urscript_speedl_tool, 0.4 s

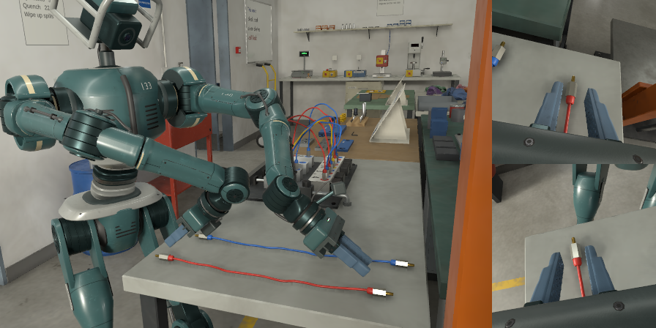R -176 407 891, -69 67 27, 37 0 93, 28. L 215 407 740, 74 62 -28, -36 0 -93, 28. Base. Camera 469, -1 26 97, 100 3 0

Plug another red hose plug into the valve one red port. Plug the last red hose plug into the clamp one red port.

speedl(in_tool([-0.010, -0.001, 0.016, 0.00, 0.00, 0.00]), a=5) # right
rq_move(190) # right
speedl(in_tool([-0.014, 0.001, 0.016, 0.02, 0.00, -0.01]), a=5) # left
rq_move(189) # left
set_base([0.000, 0.000, 0.000])
